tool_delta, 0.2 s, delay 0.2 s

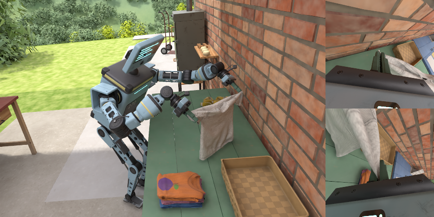R 115 634 1099, 66 60 -45, 39 -78 -48, 3. L 437 630 1431, 55 57 -61, -55 -31 -78, 3. Base. Camera 1717, -4 45 89, 100 9 0

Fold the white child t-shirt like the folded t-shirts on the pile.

R495451500506500501501 L454481498499495505502
